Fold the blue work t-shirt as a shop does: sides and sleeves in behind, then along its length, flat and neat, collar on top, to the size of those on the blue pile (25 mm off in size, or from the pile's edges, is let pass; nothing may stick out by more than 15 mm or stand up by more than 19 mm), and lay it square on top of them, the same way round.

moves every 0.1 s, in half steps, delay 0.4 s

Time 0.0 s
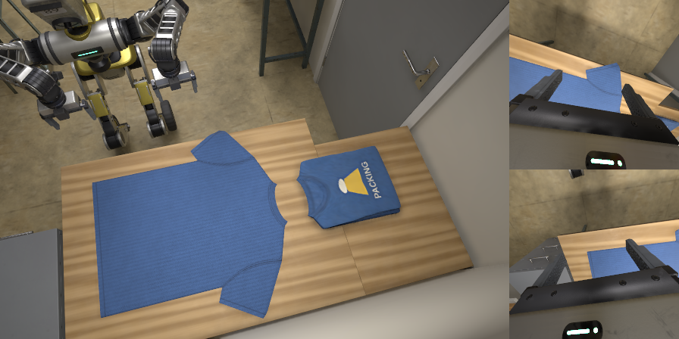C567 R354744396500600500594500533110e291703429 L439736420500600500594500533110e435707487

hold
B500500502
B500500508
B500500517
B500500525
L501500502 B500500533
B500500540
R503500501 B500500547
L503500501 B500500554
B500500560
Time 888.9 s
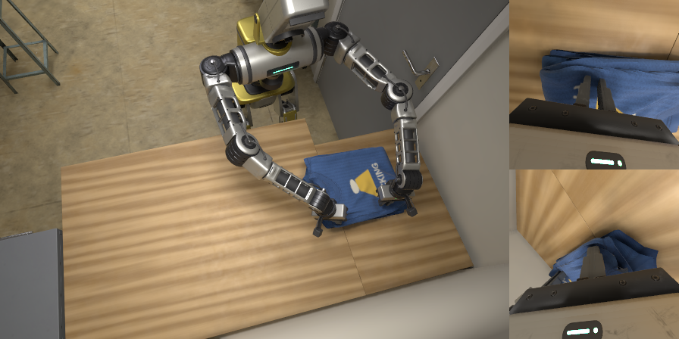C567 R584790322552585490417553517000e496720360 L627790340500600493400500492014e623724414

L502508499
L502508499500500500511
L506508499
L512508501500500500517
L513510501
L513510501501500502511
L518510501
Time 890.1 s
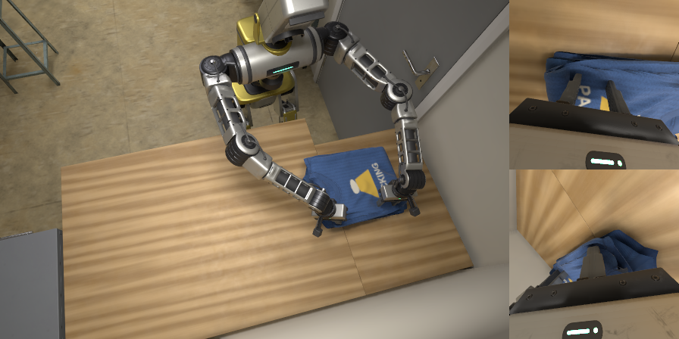C567 R584790322553584490417554517000e496720360 L630791340499600493400498492046e623725414

L520512502
L519514503502500499511
L520514502
L519514503500500500512
L521512504
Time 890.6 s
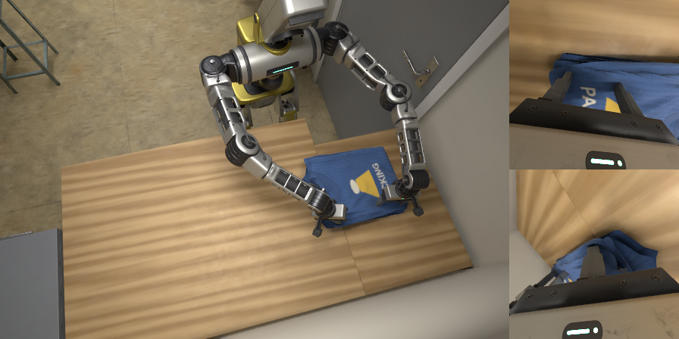C567 R584790322553584490417554517000e496720360 L633791340500600493400499493078e623725414

R498512501 L516512502
hold
L510512502
hold
R498514501
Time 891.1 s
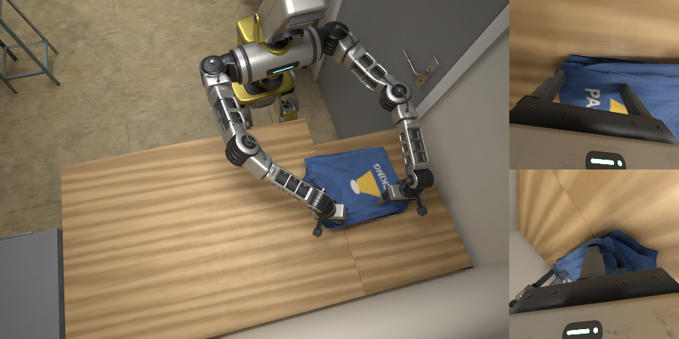C567 R584790322553584490417554517000e496720360 L636791340499600492400499493100e623725414

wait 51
L504506500
L507506501503498497503
L507502501
L505494502502498495500
L504482500
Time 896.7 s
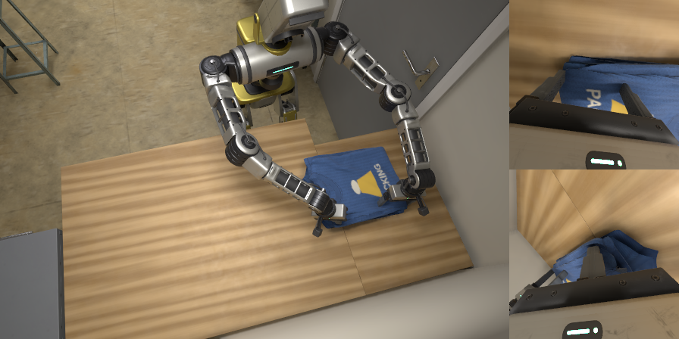C567 R584790322553584490417554517000e496720360 L637791340499600492400499493101e623726414

L504472498
L500464500499498498500
R498512501 L495458502499496498504
L485448506498492501500
L475442509496488502500
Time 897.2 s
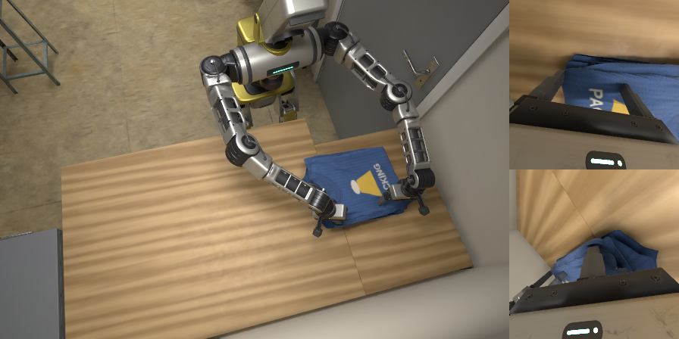C567 R584790322553584490417554517000e496720360 L638789341502600494400501492104e623724414

L469436514494486501500
L465436515494486501503
L469442514496488500500
L474454511496490500500
L484474507
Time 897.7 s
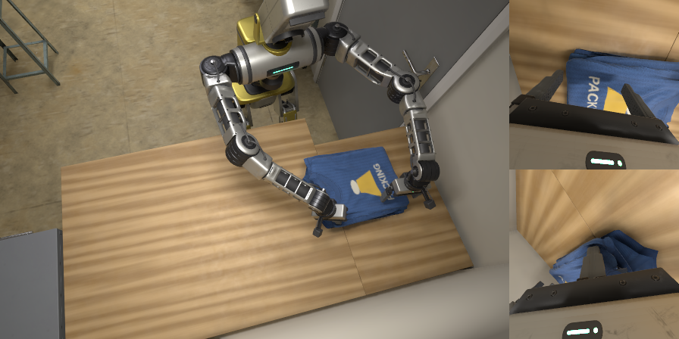C567 R584790322553584490417553517000e496720360 L635776342503600492401502486108e627717418

hold
hold
hold
L492500521503500501500
L481498546505498502500
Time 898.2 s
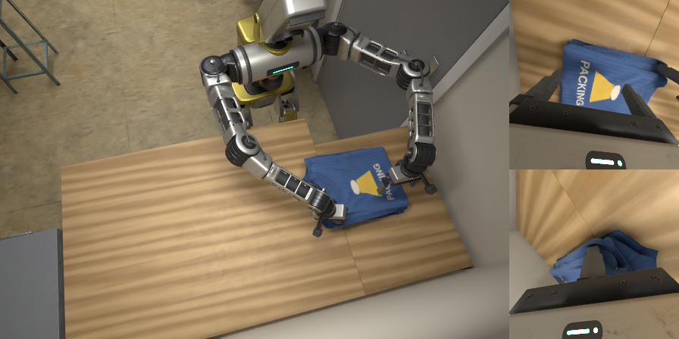C567 R584790322552584490417553517000e496720360 L627762346505599487403501476110e632709424

L475496563505500502500
L473496568506500504500
L475496563506500504500
L479496553506500504500
L488498532
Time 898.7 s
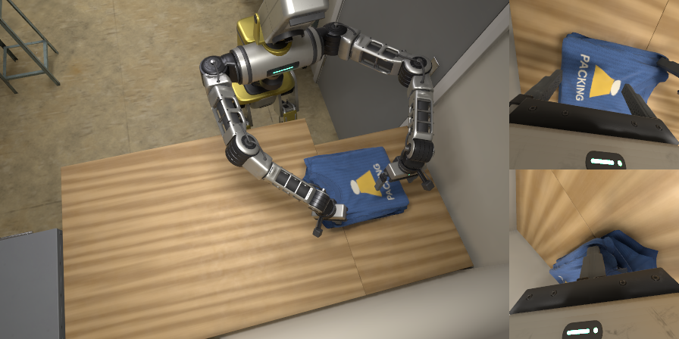C567 R584790322552585490417553517000e496720360 L624761352504599489403501475110e636708430

hold
hold
L499502498
R500500500500500500500
R500496500
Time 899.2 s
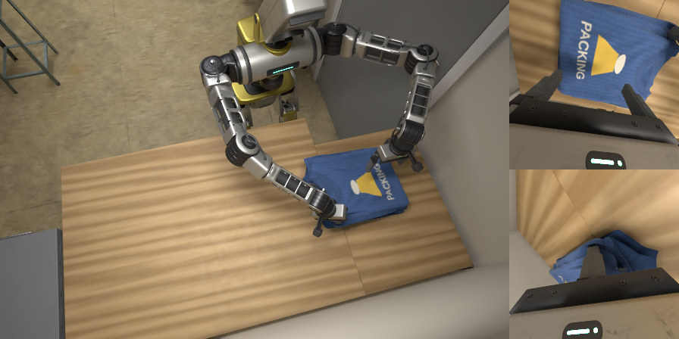C567 R584790322553584490417553517000e496720360 L619760366502600493403500476110e640708438

R498490501501500502500
R498478501
R499470498
R499468498
R497466499500500500510
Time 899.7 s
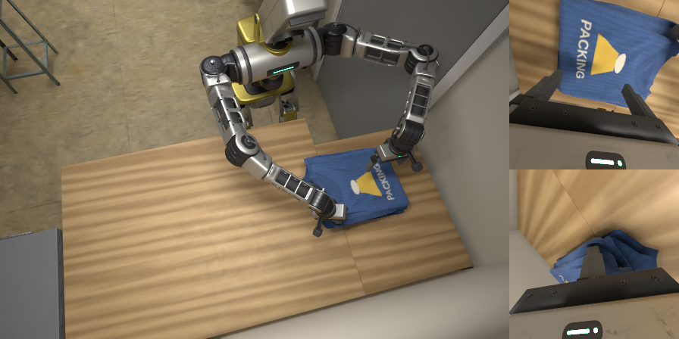C567 R584790322553584490417554517000e495719360 L619760365501600493403500476110e640708438

R493468499499498498507
R481472497499496494519
R457476492498490486500
R437478486498486479535
R429484483498484475500
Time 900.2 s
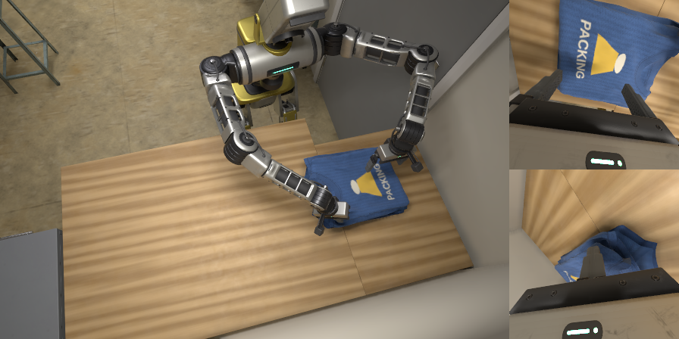C567 R584782322552585490417553517006e494714360 L619760365501600493403500476110e640708438

R434492483498484475523
R439500485497486477500
R447506488498486481522
R452510490501488482500
R457514491502488484517
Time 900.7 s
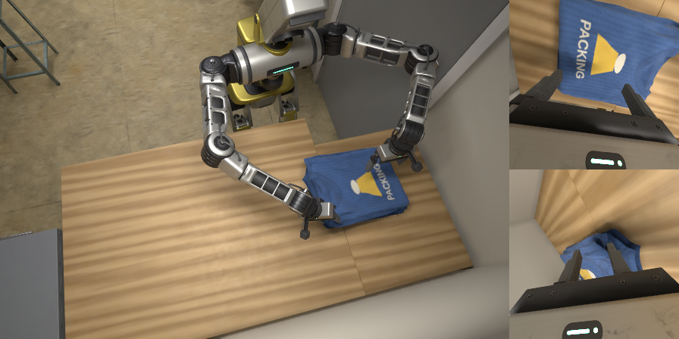C567 R569776319566575495426567507062e470718356 L619760365501600493403500476110e640708438

R461514491500490485500
R470512491501492487500
R482508495
R495504498501498497500
hold
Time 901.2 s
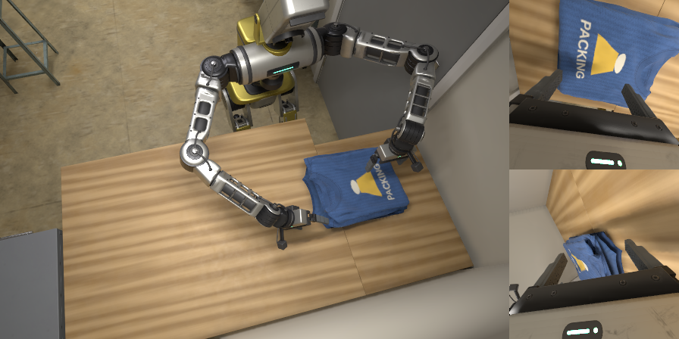C567 R557777316578563502437578499110e458727358 L619760365501600493403500476110e640708438

hold
hold
hold
R501500502
R499498503
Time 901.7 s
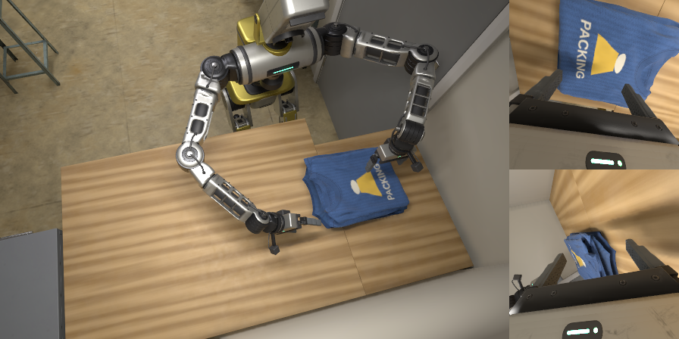C567 R553779315581558506442582496110e455732359 L619760365501600493403500476110e640708438

hold
R500500500
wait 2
R500496504504504505500
R501490508510508509500
R500486509513510510500
R500486511514510511500
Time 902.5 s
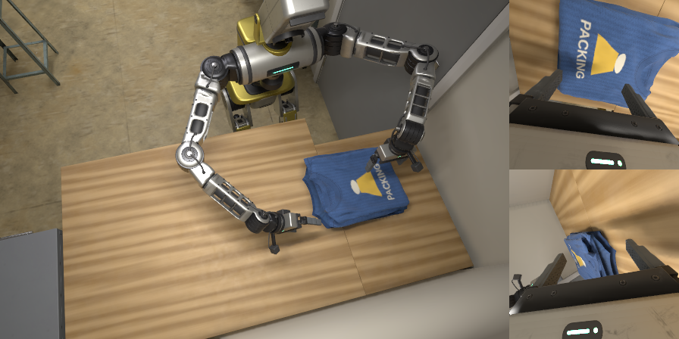C567 R553779315581558505442582496110e455732359 L619760365501600493403500476110e640708438

R500486511515512513500
R504486514515512515500
R505488515518514516500
R505488517518516516500
R504488520516518517500
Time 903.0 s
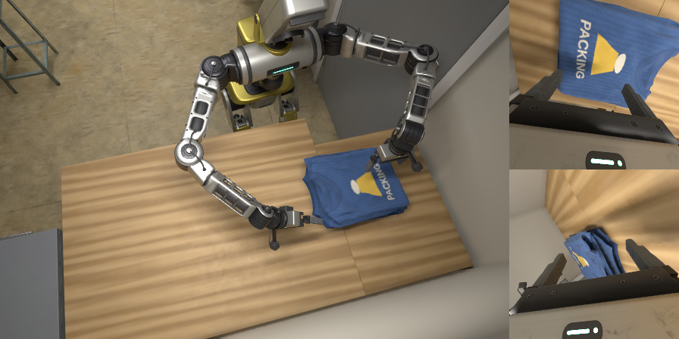C567 R553775318576565505435575511110e455725358 L619760365501600493403500476110e640708438

R506488519517520519500
R509488520520522520500
R510490522520522520500
R510494524518522521500
R511496526516524521500
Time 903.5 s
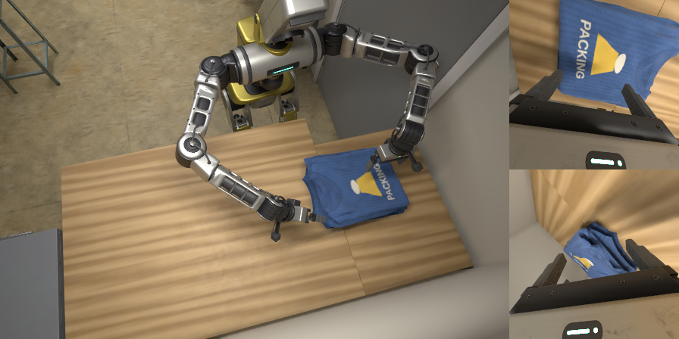C567 R554772322567574505428562531110e457717358 L619760365501600493403500476110e640708438

R511498526515526520500e535454506
R511500526515528520500e538458507
R514502527513528520500
R516504528511526521500
R518506527511526521500
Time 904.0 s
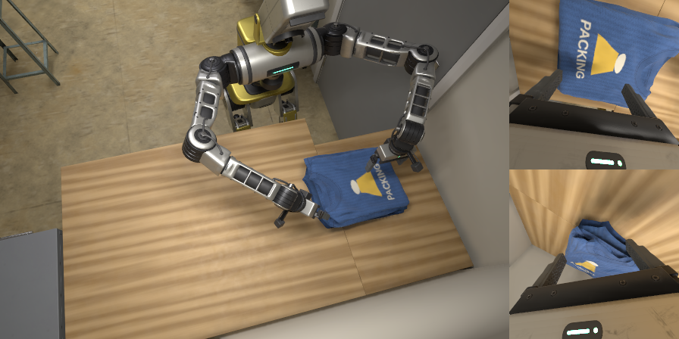C567 R557770329551586505429539559110e467704358 L619760365501600493403500476110e640708438

R519508529511528519500
R521510528508528518500
R521510528508526518500
R521512528507524516500
R521514528505524515500
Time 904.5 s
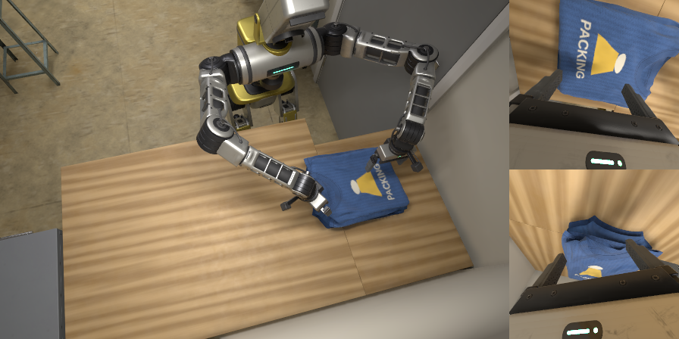C567 R562772337535594504442518579110e480696361 L619760365501600493403500476110e640708438

R520514526505522515500
R521512523504520514500
R519514522503520512500
R518514521501518513500
R517514519500516511500
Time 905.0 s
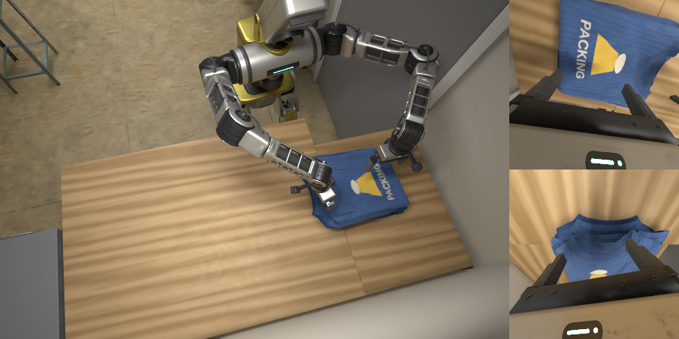C567 R567775344522598503458506591110e491693364 L619760365501600493403500476110e640708438

R513512516501514508500
R508506509
hold
R500500500500500500500
R500500500
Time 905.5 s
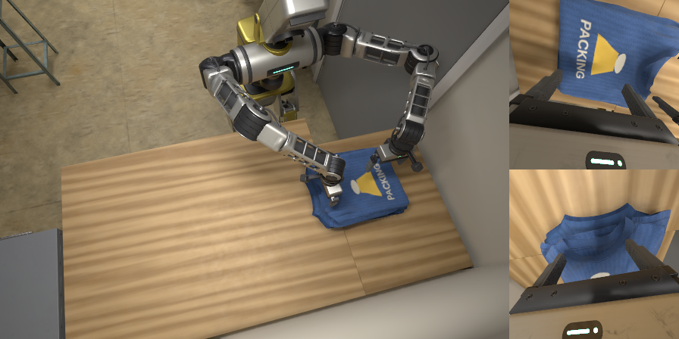C567 R572779350511599502476500597110e504694369 L619760365501600493403500476110e640708438

R500502500
R500508500500498500500
R500514500500496500500
R503520501500496500500
R503524501498494501500
R503526501498494501500
R503526501500494500500
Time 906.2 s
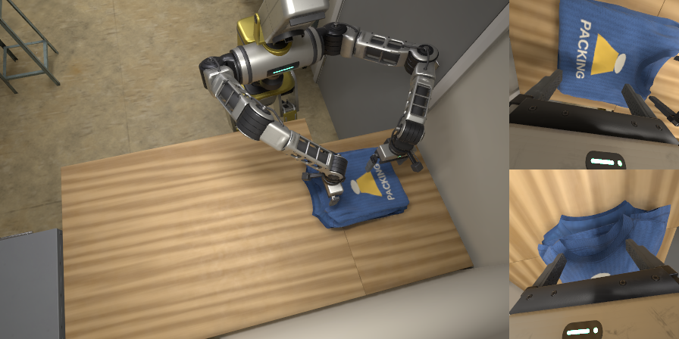C567 R572780350510599503476500597110e505695369 L619760365501600493403500476110e640708438

R502526499500494500500
R502524499500494500500
R503520501e497522493
R503516501500496500500e494522492
R500510500
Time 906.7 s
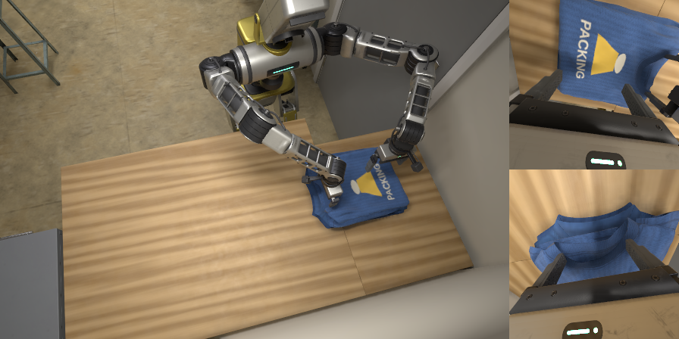C567 R573786351510599503471500596110e506699369 L619760365501600493403500476110e640708438

hold
R500502500
hold
R500502500500500500500
hold
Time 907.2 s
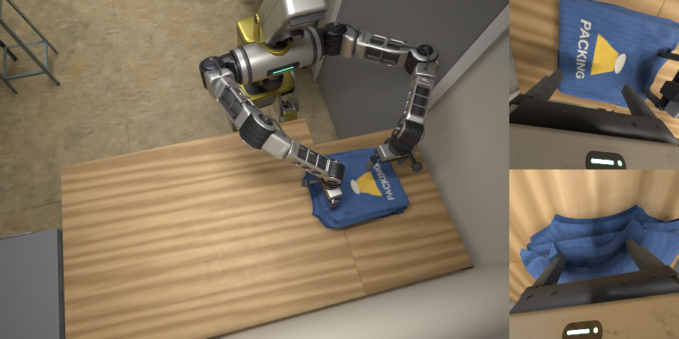C567 R573791351510599503467501594110e506703367 L619760365501600493403500476110e640708438

R500504500
hold
R500504500
R500504500
hold
R497504499
R493506499500502500500
R491504500
R490504498501502502500
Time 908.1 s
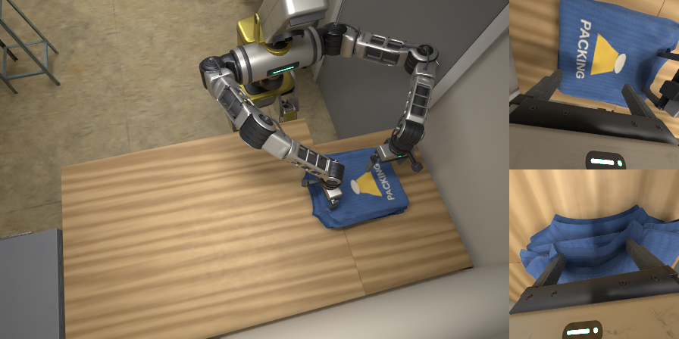C567 R573791350510599502467501594110e507704367 L619760365501600493403500476110e640708438

R490504498501504502500
R490504498
R490506498500502500500
R490506498500502500500
R488504497501504502500
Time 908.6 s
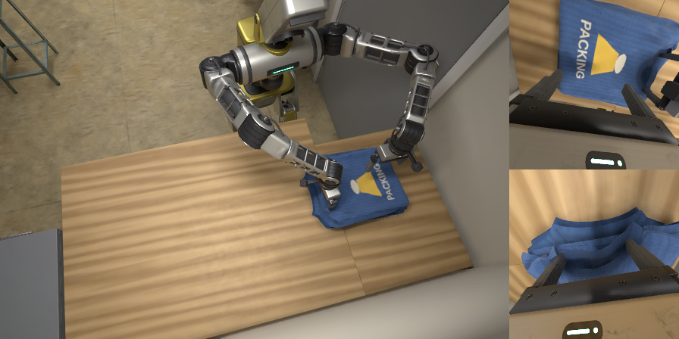C567 R572792350510599502469501595110e506703367 L619760365501600493403500476110e640708438

R488504497
R488504499501502502500
R490504498500502500500
R493504499500502500500
hold
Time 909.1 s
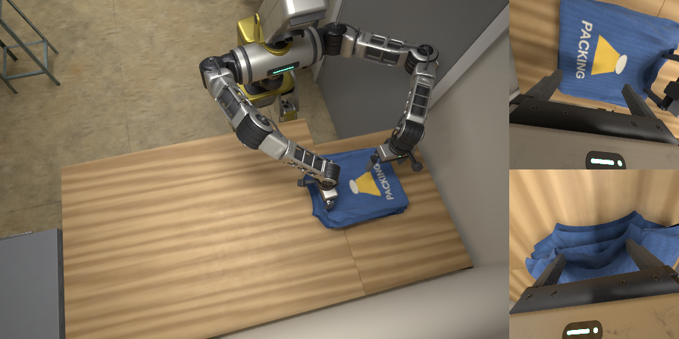C567 R570792350510599502472501596110e504702366 L619760365501600493403500476110e640708438

hold
hold
hold
R497506499
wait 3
R495506498
R492506497501502502500
R490506498
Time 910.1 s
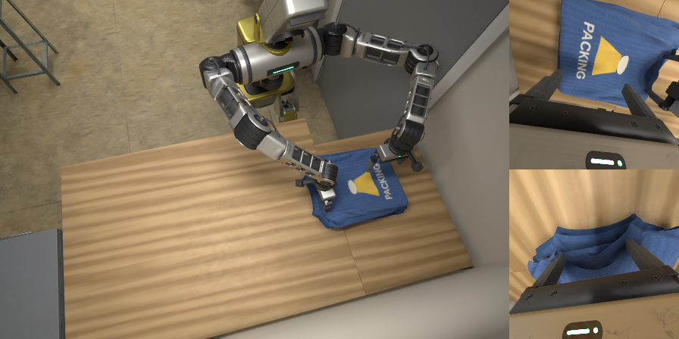C567 R569792350511599502473501596110e503702366 L619760365501600493403500476110e640708438

R488506499
R488506499
R488506497501502502500
R488506497
R488506497
R490506498499502503500
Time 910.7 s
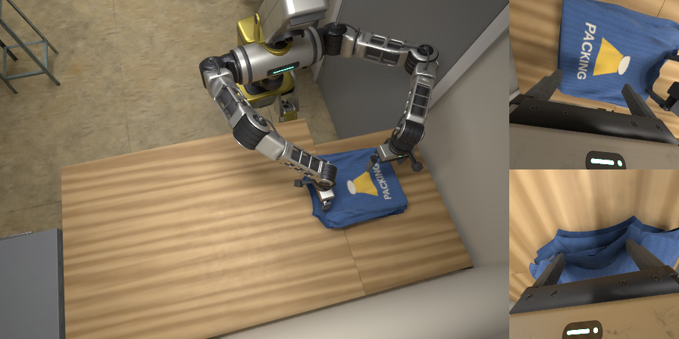C567 R568792349511599503473500596110e502701366 L619760365501600493403500476110e640708438

R490506498
R488506497501502502500
R488508497
R488508497
R488506497499502503500
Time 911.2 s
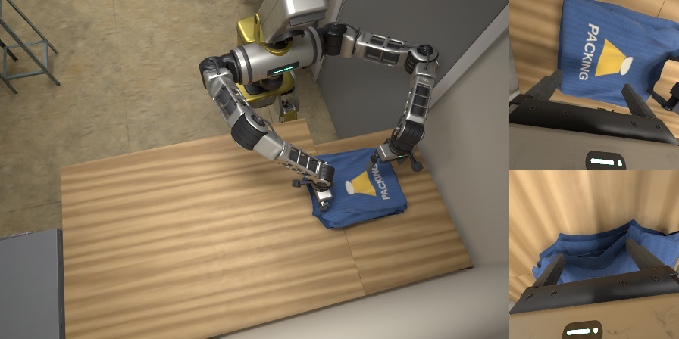C567 R566792349510599502475500597110e501701365 L619760365501600493403500476110e640708438

hold
hold
hold
L508508483
L513518466
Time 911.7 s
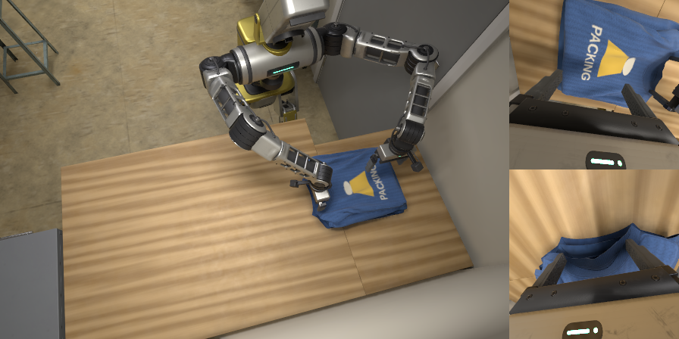C567 R564792349510599502476500597110e499700365 L619760365501600493403500476110e640708438

L519526453
L522530445
L525530441
L525530443499502498500
L522526451
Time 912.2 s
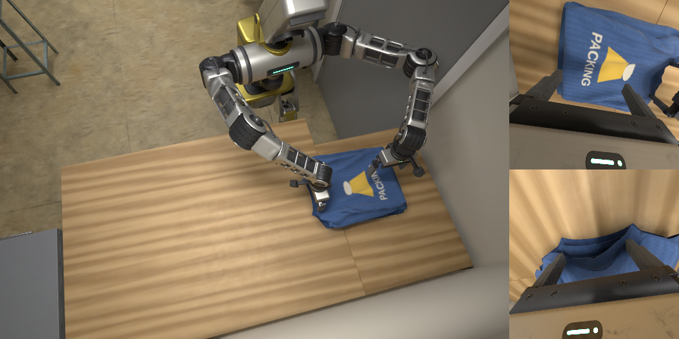C567 R564792349510599502476500597110e499700365 L622764359501600493403499476110e638709433

L515522461
L509512476
R495506498500500500500
hold
hold
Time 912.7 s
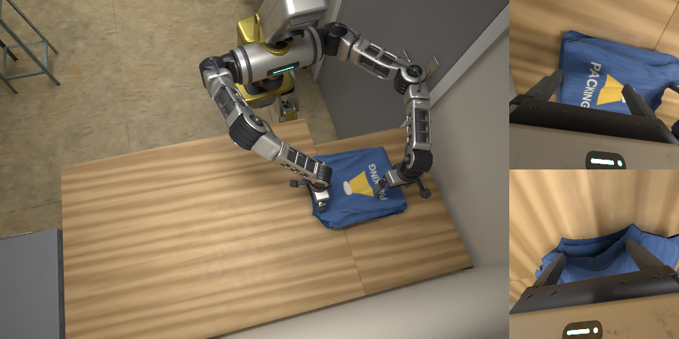C567 R564792349510599502476500597110e499700365 L627771346501600494403500477110e631713423

R497508499
hold
hold
L499498498
hold
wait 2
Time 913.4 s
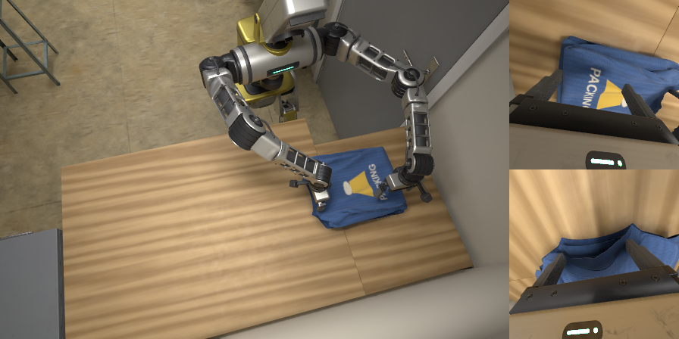C567 R564792349511599503476500597110e499700365 L628771345502600493403500477110e629714420

L503502501502492499496
L503504503501486502492
L504504505501482502500
L506504504501480502494
L507504506501478502500
L507506506501476502493
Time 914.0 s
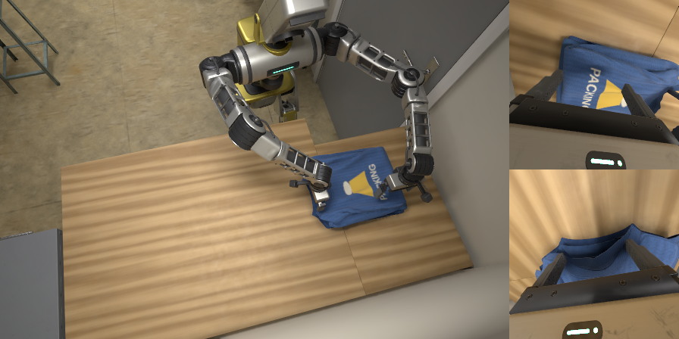C567 R564792349510599503476500597110e499700365 L628771345502600494404500473102e629714420

L507506506501474502500
L507506506501474502493
L508506508501472502500
L509506507503470501492
L509506507503468501500
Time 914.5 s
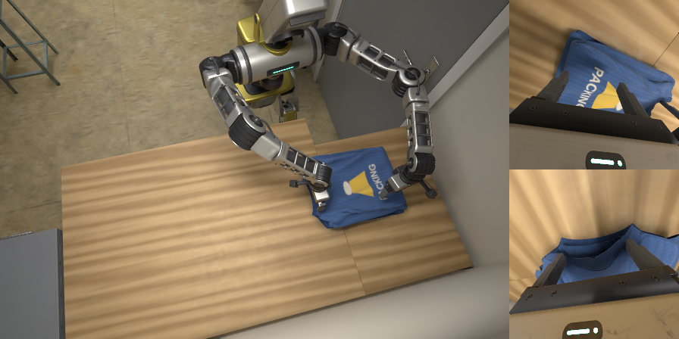C567 R564792349510599503476500597110e499700365 L630772346502600494411499454089e630715422

L508506508501466502492
L510506509501466502500
L510506509501466502492
L508508509501466502500
L508508509503466501492
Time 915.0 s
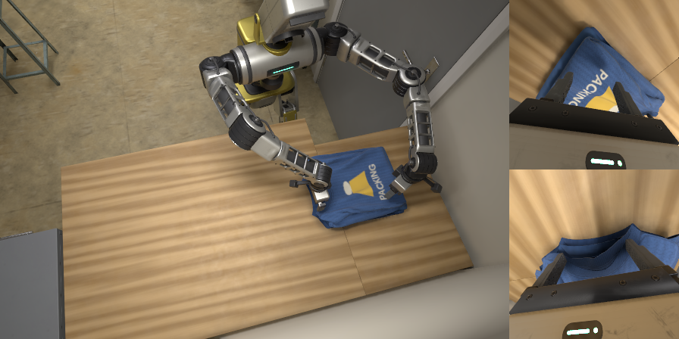C567 R564792349510599503476500597110e499700365 L632774348502600496426498433074e631715422

L510506509503466501500
L509506507501466502492
L510506509501466502500
L509506507503466501493
L509506507503468501500
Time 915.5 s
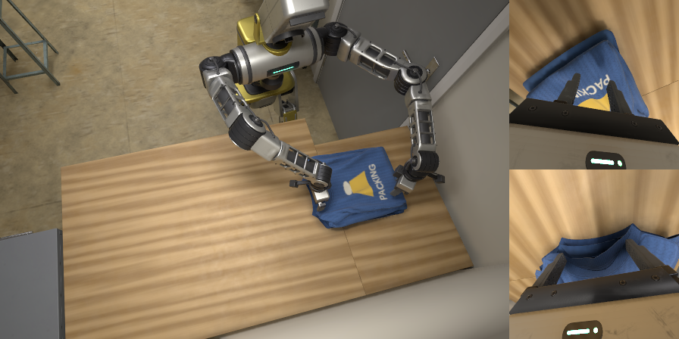C567 R564792349510599503476500597110e499700365 L635775351501600497452498412050e633716424

L508506508501470502493e504496505
L508506508500470500500e504492505
L509504505502472499494
L509506505503474501500
L507506506501474502496
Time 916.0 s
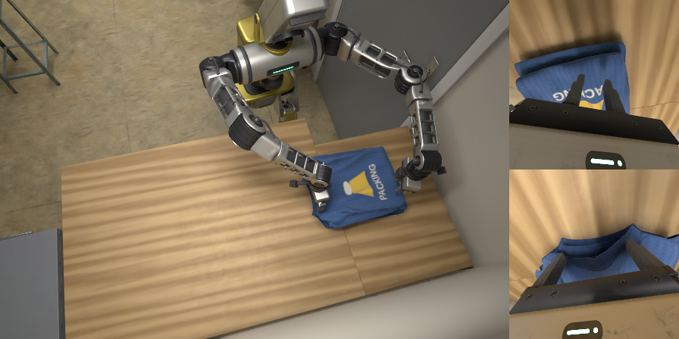C567 R564792349510599503476500597110e499700365 L637777353501600499482499402035e634716426

L507504506500476500500
L507504506502480499496
L506504504502482499500
L503504503500486500500
L501502502500492500500
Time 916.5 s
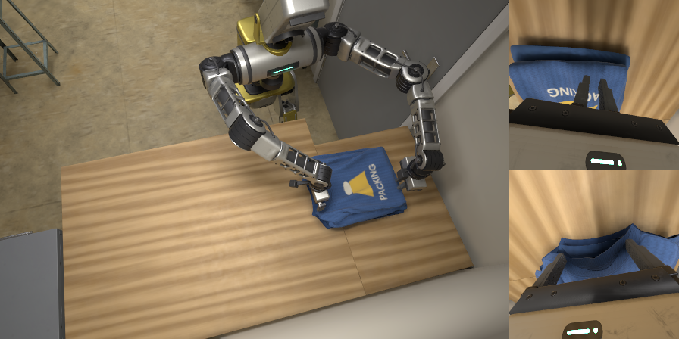C567 R564792349510599503476500597110e499700365 L639778355500600500509500400018e635716427

hold
hold
L501506497
L502514499
L500520500
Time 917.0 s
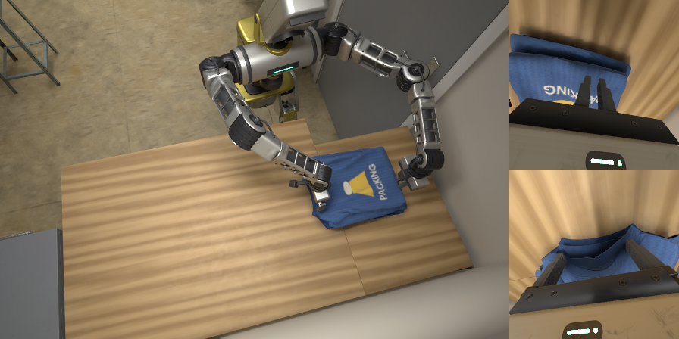C567 R564792349510599503476500597110e499700365 L641779356500600500524500403014e635716428

L500524500
L499526498
L499526498
L499524498
L501522497
